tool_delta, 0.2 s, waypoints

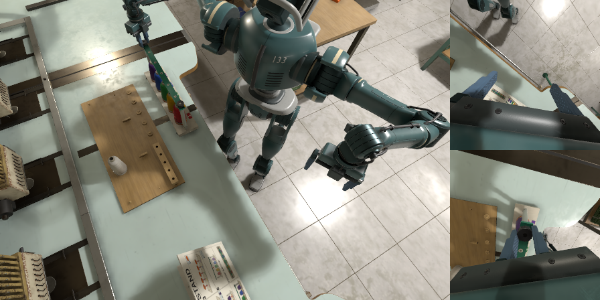R -364 850 1009, 0 100 0, 59 0 81, 28. L 316 682 269, 0 100 0, 85 0 -53, 110. Base. Camera 1068, 2 89 46, 100 -3 0

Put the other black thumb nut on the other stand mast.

R501501501500500558495 L500500500 B500500500
